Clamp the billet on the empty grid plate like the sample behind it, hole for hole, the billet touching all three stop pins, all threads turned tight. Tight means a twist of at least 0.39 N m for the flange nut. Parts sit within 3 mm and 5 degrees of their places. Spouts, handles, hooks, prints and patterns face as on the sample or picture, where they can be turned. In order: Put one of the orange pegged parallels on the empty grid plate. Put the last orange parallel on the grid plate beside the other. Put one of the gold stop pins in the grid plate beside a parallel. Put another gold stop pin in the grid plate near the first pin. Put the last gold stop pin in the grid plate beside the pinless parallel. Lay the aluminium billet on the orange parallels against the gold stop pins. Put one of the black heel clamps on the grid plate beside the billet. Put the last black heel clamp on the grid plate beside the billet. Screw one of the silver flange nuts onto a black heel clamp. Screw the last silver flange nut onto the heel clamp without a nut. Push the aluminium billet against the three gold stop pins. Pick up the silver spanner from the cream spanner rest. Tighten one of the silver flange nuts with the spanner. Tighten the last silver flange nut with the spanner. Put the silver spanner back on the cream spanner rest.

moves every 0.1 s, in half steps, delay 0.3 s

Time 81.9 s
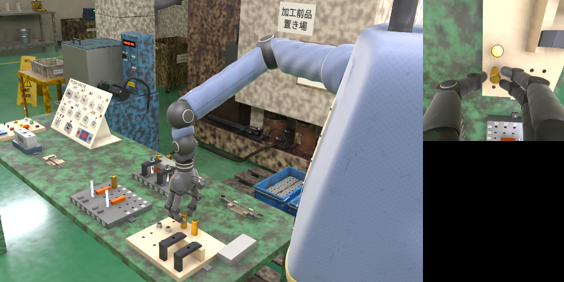C523 R486693550500600500431500428025t500476677i515523678m485524678e561562613

hold
Rt500506500i500495500m500494500
Rt500506500i500495500m500494500
R502498496t500506500i500495500m500494500
Rt500501500i500499500m500497500
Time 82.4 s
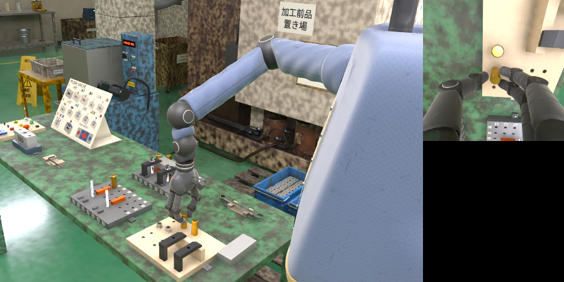C523 R486693550500600500431500428017t500480677i515520678m485520678e561562613

Rt500505497i500496498m500496498
Rt500510496i500493497m500493497
Rt500513494i500490496m500491496
hold
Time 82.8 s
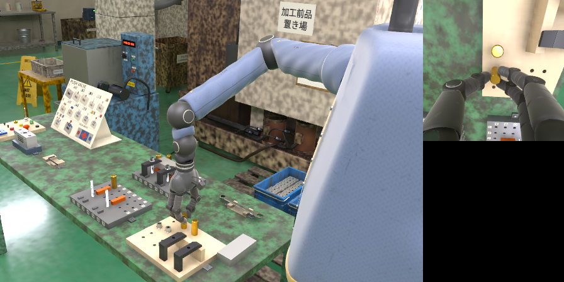C523 R486692550500600500431500428011t500483678i515518679m485516679e561562613

Rt500512495m500491496
hold
hold
R501490498
